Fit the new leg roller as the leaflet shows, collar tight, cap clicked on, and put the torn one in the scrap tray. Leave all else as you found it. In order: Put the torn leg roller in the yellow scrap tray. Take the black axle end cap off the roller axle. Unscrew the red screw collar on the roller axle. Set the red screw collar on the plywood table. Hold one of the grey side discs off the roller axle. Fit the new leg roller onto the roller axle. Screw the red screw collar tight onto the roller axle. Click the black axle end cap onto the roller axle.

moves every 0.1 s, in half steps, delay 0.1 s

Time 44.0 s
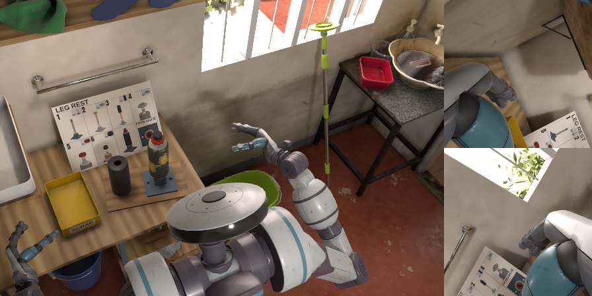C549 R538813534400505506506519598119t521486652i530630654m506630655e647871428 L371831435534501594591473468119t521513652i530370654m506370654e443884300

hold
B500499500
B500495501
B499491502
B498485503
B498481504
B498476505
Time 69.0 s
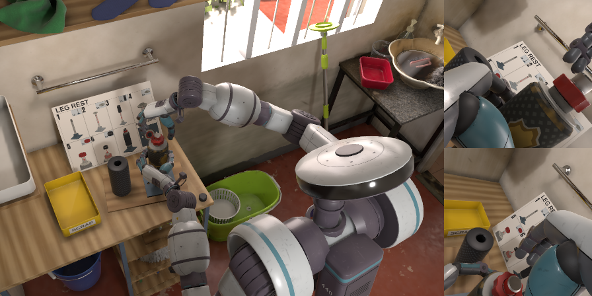C549 R464802526500600500404500528080t521508653i530608655m506608654e596788528 L461836527502516599600501498068t530489653i531401655m506399654e515861367

R495508504
hold
hold
hold
R497520501t500505500i500498500m500497500
R498538499t500507500i500496500m500495500
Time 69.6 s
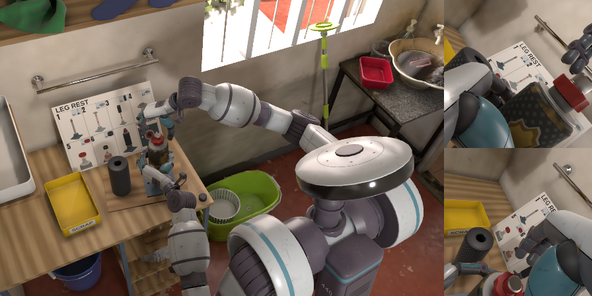C549 R463803526500600500404500528080t521508653i530608655m506608654e596788528 L461836527502516599600501498068t530489653i531401655m506399654e515861367

R498546499i500496500
R497534501t500505500i500495500m500495500
R496520502t500504500i500495500m500495500
R496510502t500504500i500495500m500495500
Rt500504500i500495500m500495500
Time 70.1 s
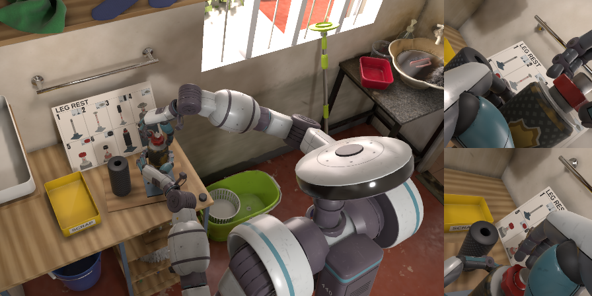C549 R463810526500600500404500528065t522516653i530601655m506601654e597792526 L461836527502516599600501498068t530489653i531401655m506399654e515861367

Rt500504500i500495500m500495500
Ri500495500m500495500
Rt500503500i500495500m500495500
Rt500503500i500495500m500495500
Rt500504500i500494500m500495500
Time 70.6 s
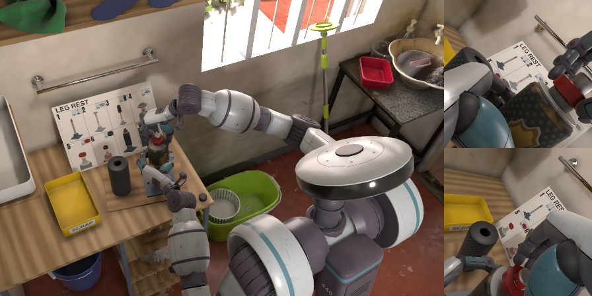C549 R463810526500600500404500528052t522521653i530594655m506593654e597792526 L461836527502516599600501498068t530489653i531401655m506399654e515861367

Rt500504500i500495500m500495500
Rt500504500i500494500m500495500
Rt500504500i500494500m500495500
Rt500499500i500499500m500499500
Rt501513498i500492498m500496499
Rt502527494i500483495m500492497
Rt503537489i500476493m500488496
R499502502500494500500
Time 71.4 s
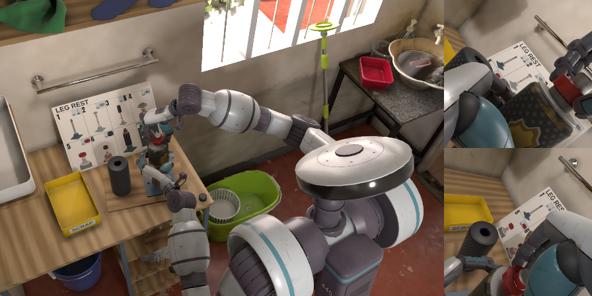C549 R463810526500600500404500528040t522526653i530586655m506587654e597792526 L461836527502516599600501498068t530489653i531401655m506399654e515861367

R499502502500484500500t503537489i499475493m501486496
R499502502500474500500i499475492
R496502502500464500500t501536489i499474492
R497502501500458500500
R498502499498452499500
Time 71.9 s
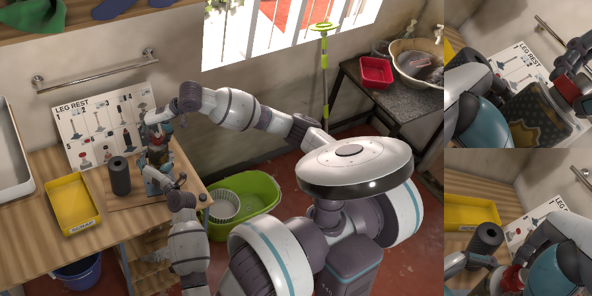C549 R463810526500600501401500513037t526528653i529586655m505585654e597791527 L461836527502516599600501498068t530489653i531401655m506399654e515861367

R499502502498446499500t496536488
R499502502498440499500
R500502500499438502500
R499502502499438502500
R498502503498450499500e471480497
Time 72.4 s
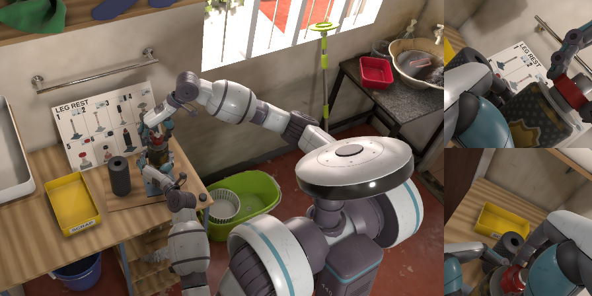C549 R464810525500600501406500467038t523528653i529586655m505586655e594789527 L461836527502516599600501498068t530489653i531401655m506400654e515861367

hold
R498502503
R498502503500500500500
hold
hold
Rt500528492i500481494m501489496
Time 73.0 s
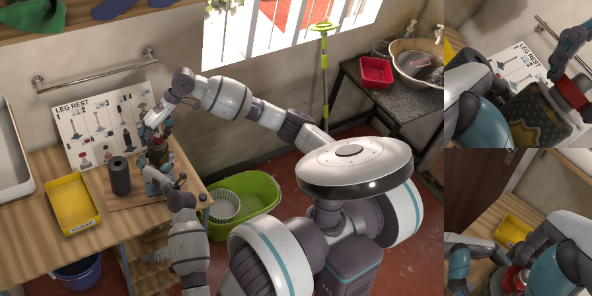C549 R464810525499600500415499447038t522528653i529586655m506586655e590786527 L461836527502516599600501498068t530489653i531401655m506399654e515861367

Rt500509498i500493499m500496499
Rt500499500i500501500m500501500
hold
R498502503m500501500
R498502503t499500500i500501500m500501500
Rt500498500i500502500m500503500
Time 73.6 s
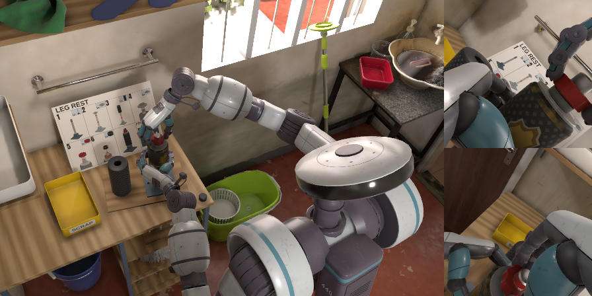C549 R464810526499600500415500447043t522525653i530588655m505588655e590786527 L461836527502516599600501498068t530489653i531401655m506399654e515861367

R498502503t500495500i500506500m500507500
Rt500492499i500510499m500509499
Rt500492500i500510499m500509499
Rt500495500i500506500
Rm500502500
hold
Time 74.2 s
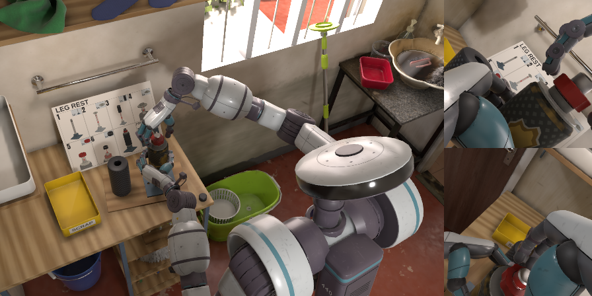C549 R464810526499600500415500447062t522517653i530599654m505599654e590786527 L461836527502516599600501498068t530489653i531401655m506399654e515861367

Rt500501500
R494502501
R488502497
R478504493
R475506490
R474504495
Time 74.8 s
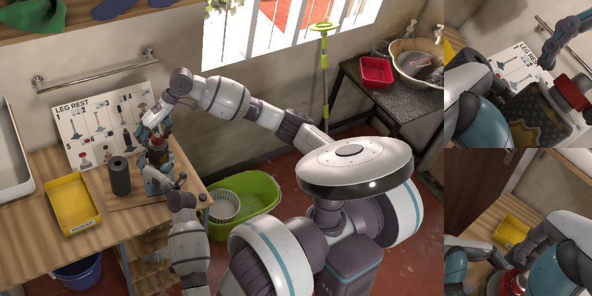C549 R462810524499600500415500447064t522516653i530600655m505599654e588786526 L461836527502516599600501498068t530489653i531401655m506399654e515861367

R469504510500504500500t499503500 L498522499
R458504523500510500500t498506500
R451504520500514500500t498510500
R445504507500514500500t499512500
R449502490500512500500t501512500
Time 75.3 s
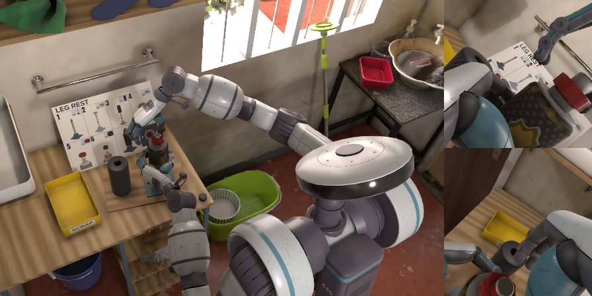C549 R454810528500600500412500453069t518510653i530600655m505599654e582783524 L461836527502516599600501498068t530489653i531401654m506399654e515861367

R455502477500512500500t504512500
R469502467500514500500t505509500
R482502462502514501500t506505500
R501502462502514501500t504501500
R517502468500514500500t501497500e532514510
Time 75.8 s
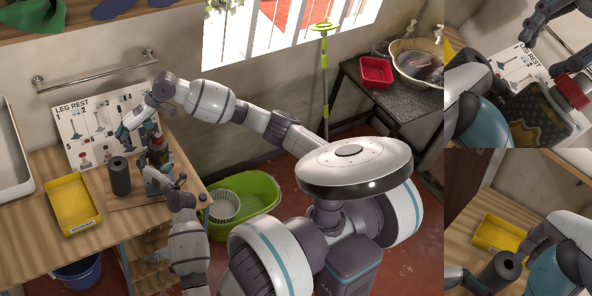C549 R446810520500600500407500462056t522524653i530600655m505599654e576783521 L461836527502516599600501498068t530489653i531401655m506399654e515861367

R529502478499514502500t499494500e542512513
R536502490499514502500t498494500e547514517
R540504505500512500500t498493500
R540506522498512499500t498491501
R534506539498512499500t497490501
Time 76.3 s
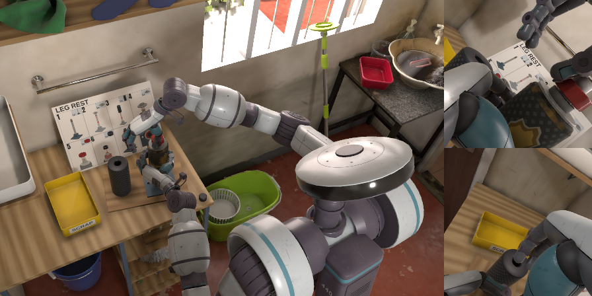C549 R454809516500600501404500473056t525523653i530600655m505599654e585786524 L461836527502516599600501498068t530489653i531401655m506399654e515861367

R523506552498514499500t494490500
R509506559500512500500t491492500
R493504560500512500500t488496499
R474504553500512500500t489503499
R462502542500512500500t492507499 L498524499
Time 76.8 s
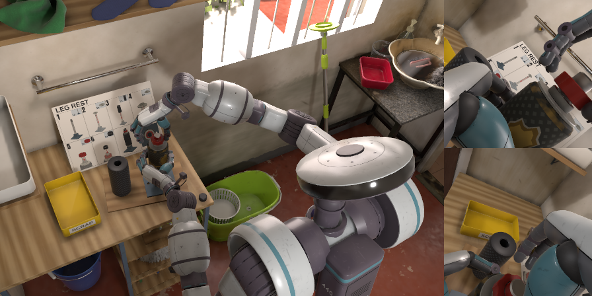C549 R458809528500600500401500486072t521507653i530600655m505599654e592787527 L461836527502516599600501498068t530489653i531401654m506399654e515861367

R452502525500512500500t497509500
R449502512500512500500t500509500
R453504495501512498500t503507500
R460504480501512498500t504506500
R472502467502508501500t505504500
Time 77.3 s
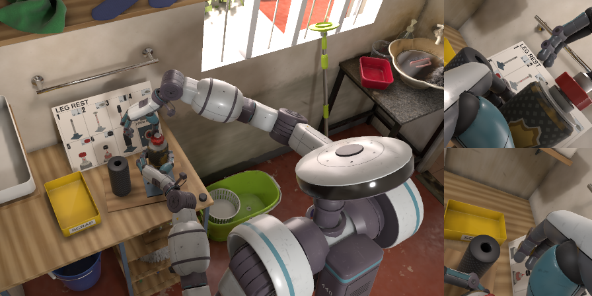C549 R448809531500600500400500496062t515517652i530600655m505599654e583784524 L461836527502516599600501498068t530489653i531401654m506399654e515861367

R486502459t506502501
R503502459t506499501 L498522499
R516502462t505497501e520508506
R529504474t504495501
R539504485t503493500
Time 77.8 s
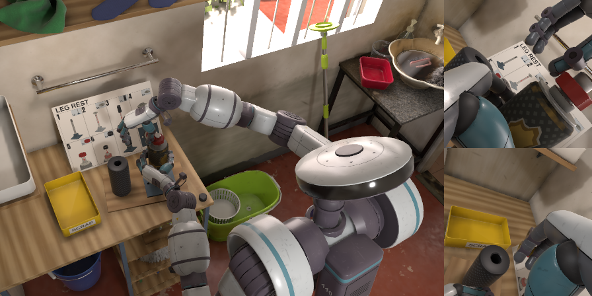C549 R447809521499600500400499499056t522523653i530600655m505599654e582785523 L461836527502516599600501498068t530489653i531401655m506400654e515861367

R542506502t500493500
R542504516t497492500
R535502533t495492500
R526504544t493493500
R509504554t490496500
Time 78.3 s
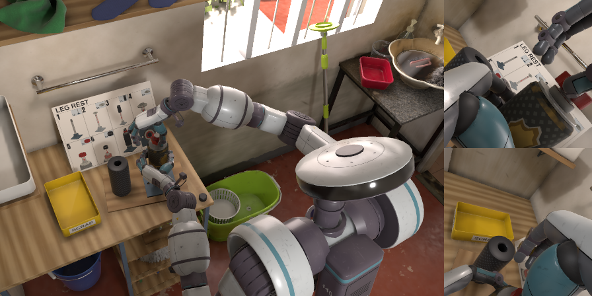C549 R457809522499600500400499499065t530514654i530600655m505599654e591788526 L461836527502516599600501498068t530489653i531401655m506399654e515861367

R492504555t488501500
R475502548t489506499
R462502535t493509499
R453502519t498511499
R451502505t501509500
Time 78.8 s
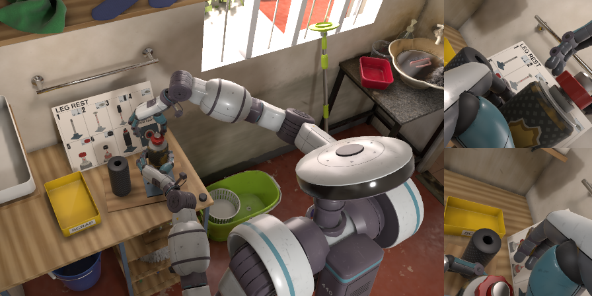C549 R454809532500600500400500499067t515512653i530600655m505599654e590785527 L461836527502516599600501498068t530489653i531401654m506399654e515861367

R453504490t503507500
R460504478t504505501
R473502465t505502501
R485502458t506500501e492500497
R502502458t503497500
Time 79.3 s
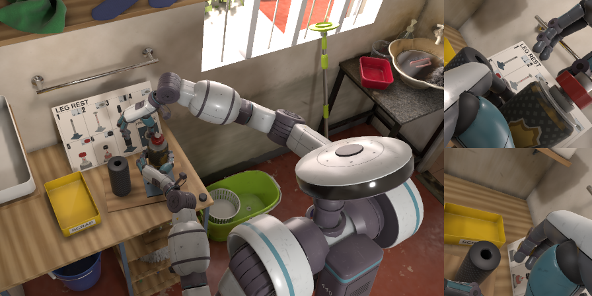C549 R445809527500600500400500499057t518522653i530600655m505599654e580784523 L461836527502516599600501498068t530489653i531401654m506400654e515861367

R517502463t503495500
R529502474
R539504485t501494500
R545506501t499492500
R544504517t497491500
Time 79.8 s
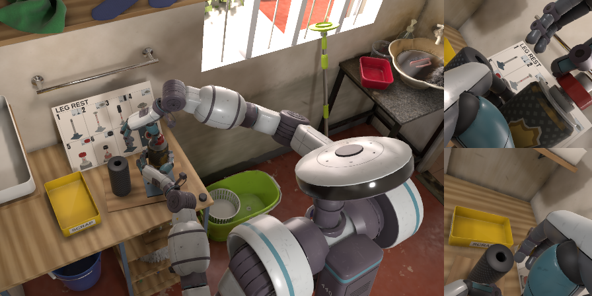C549 R451808519499600501400499499057t525522653i530600655m505599654e585786524 L461836527502516599600501498068t530489653i531401655m506400654e515861367

R534504535t495491500
R525504546t493492500
R509504554t490496500
R494502556t489502500
R476502547t490507500
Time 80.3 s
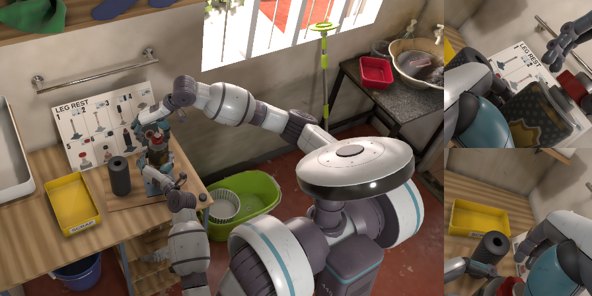C549 R459808527500600500400500499073t523507653i530600655m505599654e593787527 L461836527502516599600501498068t530489653i531401655m506399654e515861367

R462502535t494510500
R453502519t498510500
R451502505t502509500
R455504489t504506500
R461504476t505503500
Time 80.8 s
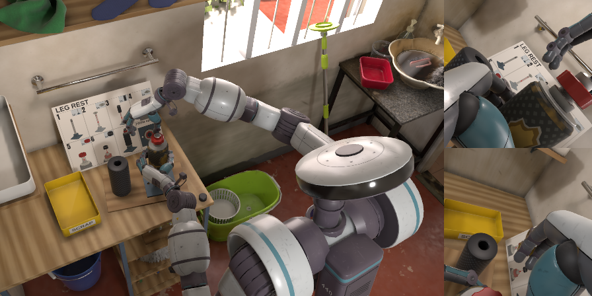C549 R449808532500600500400500499061t516518653i530600655m505599654e585784525 L461836527502516599600501498068t530489653i531401654m506399654e515861367

R472502467t505501500e481494492
R484502463t505499500
R493500474t505498500
Rt504497500
hold
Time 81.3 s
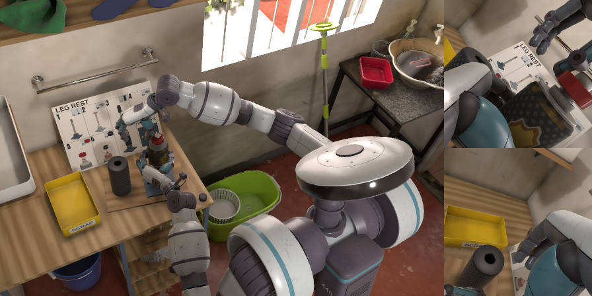C549 R445808524500600500400500499059t522520653i530600655m505599654e580783523 L461836527502516599600501498068t530489653i531401655m506399654e515861367

Rt501497501
Rt500497501
R504504493t500496501
R512506479t499496500
R525508473t499495500
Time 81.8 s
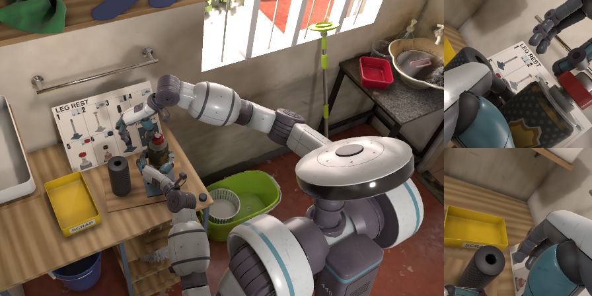C549 R445808523500600500400500499059t523520654i530600655m505599654e580783523 L461836527502516599600501498068t530489653i531401654m506400654e515861367

R536506478
R543506493t499493500
R547506510t497491500
R542506528
R531504540t493492499
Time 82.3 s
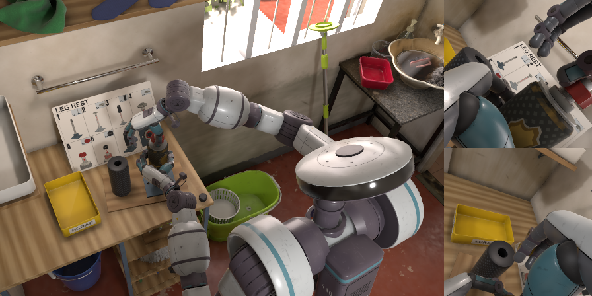C549 R455808519499600500400499499061t527518654i530600655m505599654e588787525 L461836527502516599600501498068t530489653i531401655m506399654e515861367

R517504550t490495499
R502504554t488500499
R485504550t490505500
R470502540t493509500
R458502527t498510500
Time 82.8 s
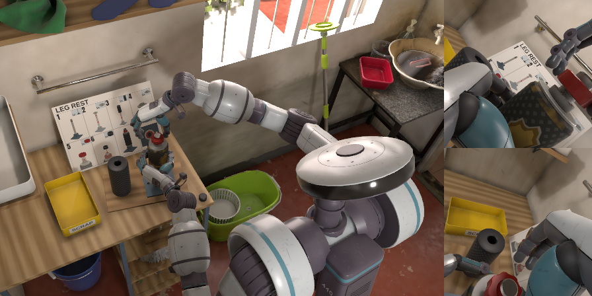C549 R457808530500600500400500499071t517508653i530600655m505599654e592786527 L461836527502516599600501498068t530489653i531401654m506399654e515861367

R451502513t501509500
R452504497t503507500
R457504481t504505500
R468504472t505501500e477494492
R480502462t505499501
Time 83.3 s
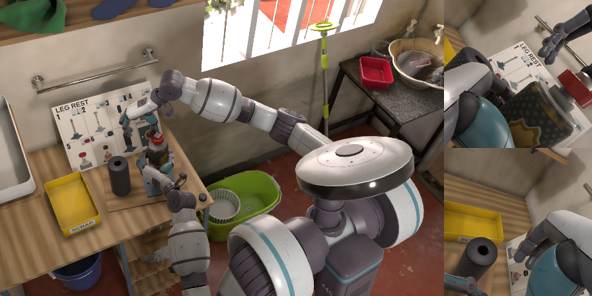C549 R446808530500600500400500499059t517520653i530600655m505599654e582783524 L461836527502516599600501498068t530489653i531401654m506400654e515861367

R496502459t505497501
R511502459t504497501
R525504466t504495501
R536504478t503494500
R543506493t501492500
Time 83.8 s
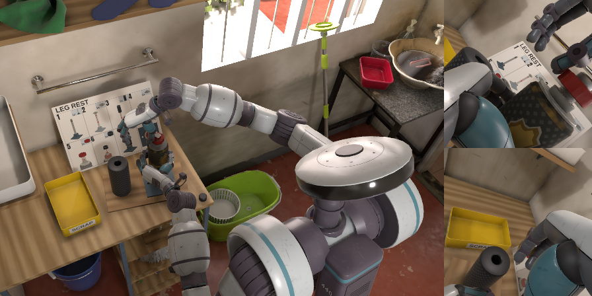C549 R448808520499600500400499499057t523522653i530600655m505599654e582784524 L461836527502516599600501498068t530489653i531401654m506400654e515861367

R545506508t499491500
R541504525t496491500
R534504539t494493500
R519504551t492495500
R502504554t490499499
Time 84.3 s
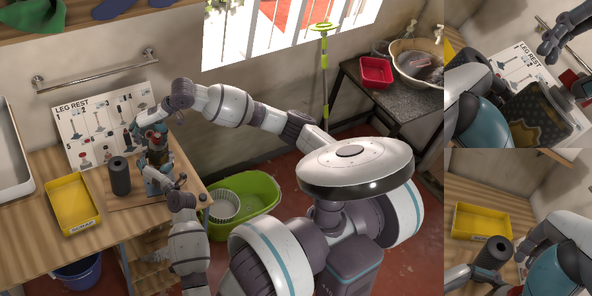C549 R458808523499600500400499499069t528510654i530600655m505599654e591787527 L461836527502516599600501498068t530489653i531401654m506399654e515861367

R484504552t489505499
R469504542t491509499
R459502528t495511500 L497524501
R451502513t500511500
R452502497t502508500e459482489
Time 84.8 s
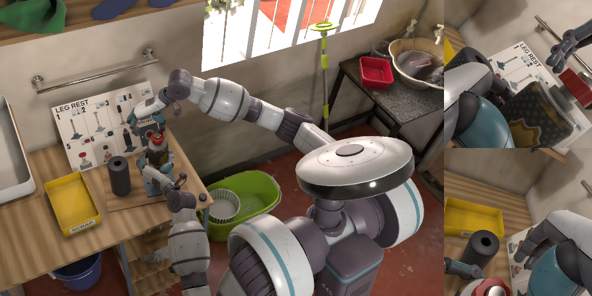C549 R453808532500600500400500499066t515513652i530600655m505599654e588785526 L461837527502516599600501498068t531489653i531401654m506400654e515861367

R456504483t504506500
R468502472t505503501
R480502462t505501501 L498522499
R495502461t504499501
R510504461t504497501
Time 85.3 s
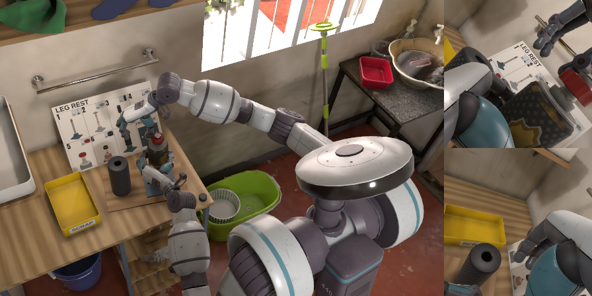C549 R445808526500600500400500499058t520522653i530600655m505599654e580782523 L461837527502516599600501498068t531489653i531401654m506400654e515861367

R524502468t503496500
R536504478t502494500
R543504493t501493500
R545506508t499491500
R537504517t496490500
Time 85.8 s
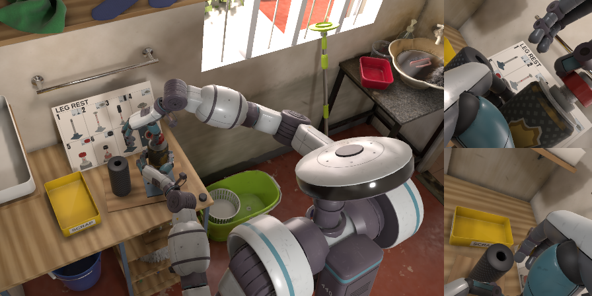C549 R453807519499600501400499499057t527522653i530600655m505599654e586786525 L461837527502516599600501498068t531489653i531401654m506400654e515861367

R518504517t494491500
Rt492493500
Rt491497500
Rt491500499
Rt491502499
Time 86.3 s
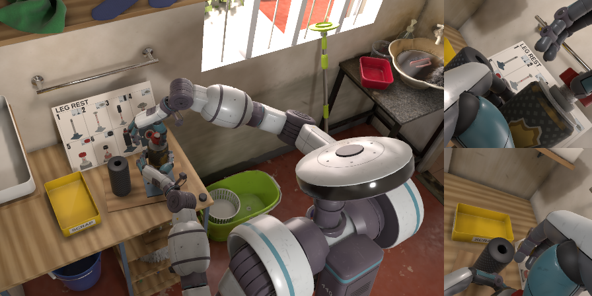C549 R456807520500600500400500499068t525511654i530600655m505599654e591787526 L461837527502516599600501498068t531489653i531401654m506400654e515861367

Rt491503499
Rt490505499
R501502517t490506499
R509502533t490507499
R509500547t490508499
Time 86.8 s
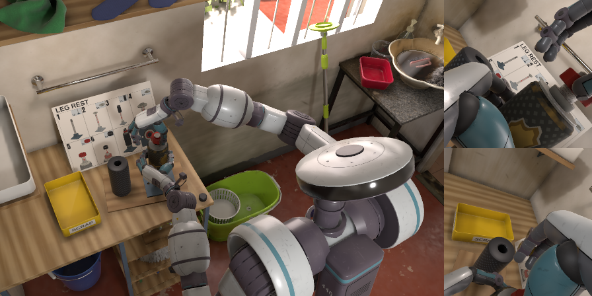C549 R457808521500600500400500499068t524511653i530600655m505599654e591787526 L461837527502516599600501498068t531489653i531401654m506399654e515861367

R500500558t490510499 L498524499
R483502554t491514499
R467504543t496515500
R456504526t501512500
R451500513t504508500e458478491
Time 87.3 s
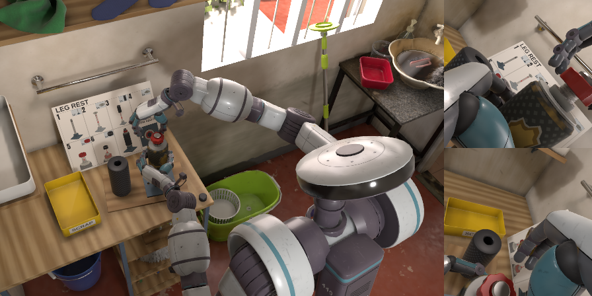C549 R455807532500600500400500499059t513520652i530600655m505599654e590785527 L461837527502516599600501498068t531489653i531401654m506400654e515861367

R453502498t505503500
R458502484t506496501
R467504470t505493501
R478500461t504493501
R495502458t503495500
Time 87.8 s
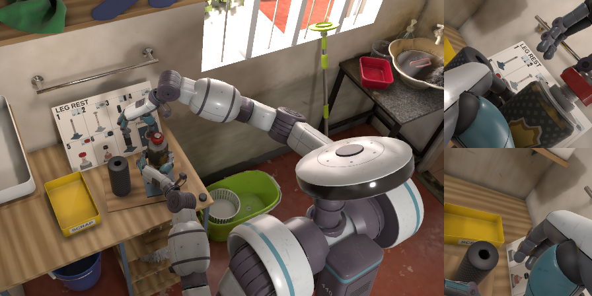C549 R445807528500600500400500499058t519521653i530600655m505599654e581782524 L461837527502516599600501498068t531489653i531401654m506400654e515861367

R510502461t503495500
R527504467t503494500
R538502480t502493500
R544504496
R544506510t498491500
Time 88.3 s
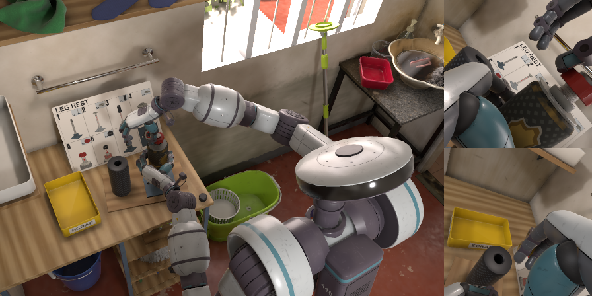C549 R450807519499600501400499499059t525520653i530600655m505599654e584785524 L461837527502516599600501498068t531489653i531401654m506400654e515861367

R540506527t496492500
R532504538t493493500
R519502551t491495500
R502504554t489500500
R484504552t490505500e489482505
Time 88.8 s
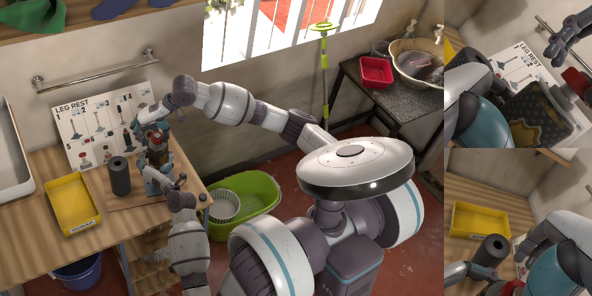C549 R458807525499600500400499499072t525507653i530600655m505599654e592786527 L461837527502516599600501498068t531489653i531401654m506399654e515861367

R469504542t493509500
R458502530t497511500
R452502514t500510500
R452500497t502508500
R456502483t504505500
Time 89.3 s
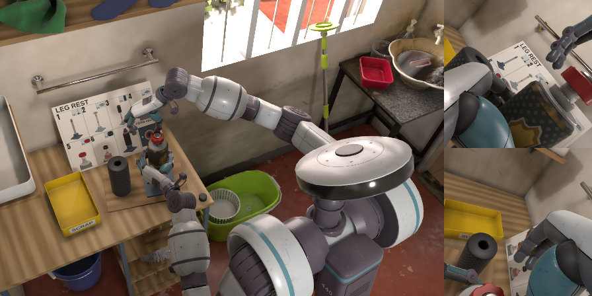C549 R450807532500600500400500499063t516516653i530600655m505599654e586783526 L461837527502516599600501498068t531489653i531401654m506400654e515861367

R467502471t504503500
R480504462t505501500
R496504459t504499500
R510504461t504497500
R524502468t503495501
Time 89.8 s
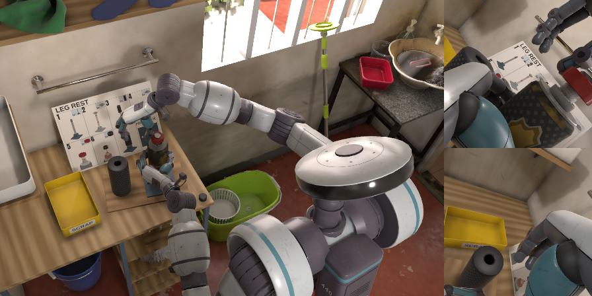C549 R445807523500600500400500499057t520522653i530600655m505599654e580783523 L461837527502516599600501498068t531489653i531401654m506400654e515861367

R536504478t502493501
R542504485t501493501
R541506482t498491500
R543504493t497493500e542506513
R544504513t498498500
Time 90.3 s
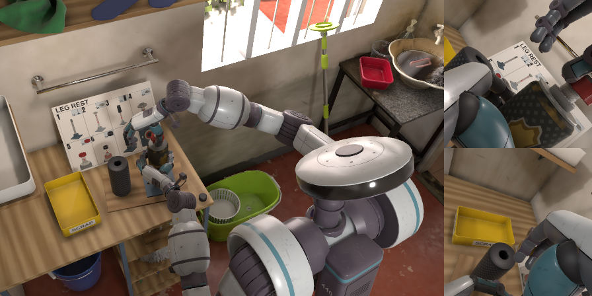C549 R455807517499600500400499499064t523515654i530600655m505599654e588786526 L461837527502516599600501498068t531489653i531401654m506400654e515861367

R542500538t499502500
R534504549
R520500545
hold
R498502506
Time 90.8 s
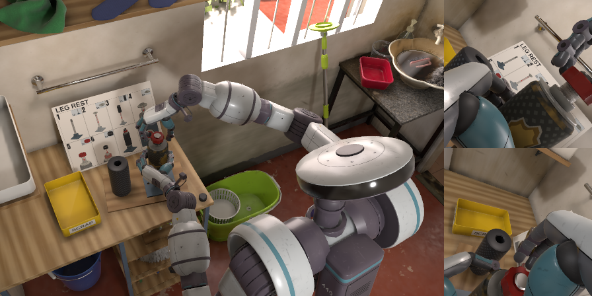C549 R464806525499600500400499499063t522516654i530600655m505599654e597787529 L461837527502516599600501498068t531489653i531401654m506400654e515861367

hold
hold
R497504501t499502500i500498500m500498500
R497506501t499505500i500495500m500495500
Ri500495500
R497506501t500504500i500495500m500495500
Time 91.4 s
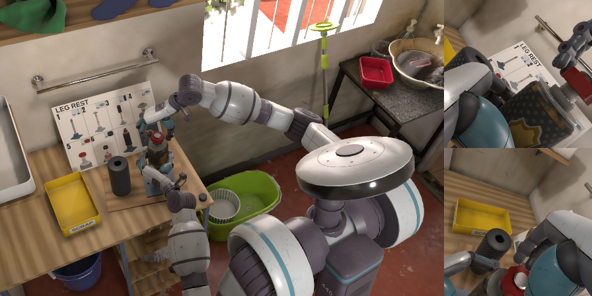C549 R464807525500600500400500499057t521519654i530597655m505596654e597787529 L461837527502516599600501498068t531489653i531401654m506400654e515861367

Rt500504500i500494500m500495500
Rt500504500i500494500m500495500
Rt500504500i500494500m500495500
R496502502t500505500i500494500m500495500
Rt500505500i500494500m500495500
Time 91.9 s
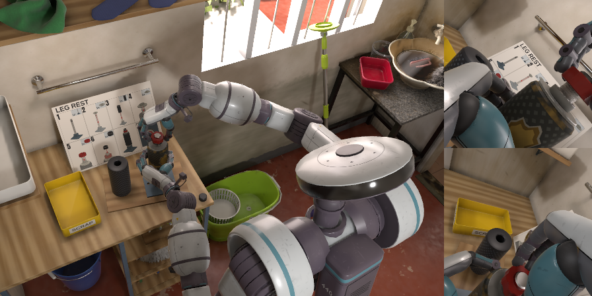C549 R464807525500600500400500499044t521524654i530588655m505589654e598787529 L461837527502516599600501498068t531489653i531401654m506400654e515861367

Rt500500499i500499500m500499500
Rt501514497i500491497m500496498
Rt502528493i500482495m501492497
Rt504538488i500475492m501488496
R498500503t504537489i499477493
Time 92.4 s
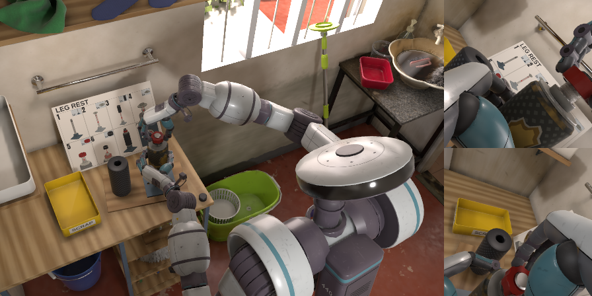C549 R463807525500600500400500499039t521527653i530585654m506586654e597787529 L461837527502516599600501498068t531489653i531401654m506400654e515861367

R498492503t504537488i499476492m500487496
R498486503t504536489
R496482502
R496478502
R498472503
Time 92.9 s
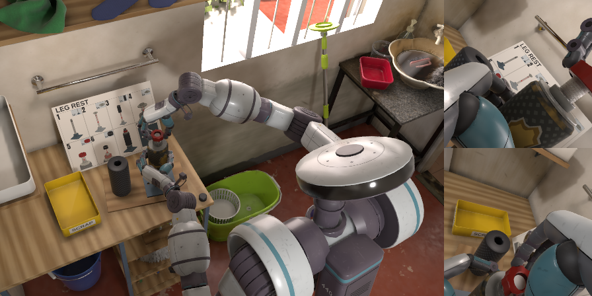C549 R463804525500600500400500499038t521528653i531585654m505586654e597785529 L461837527502516599600501498068t531489653i531401654m506400654e515861367

R496474517
R489480541
R485502569
R483528590
R490560594
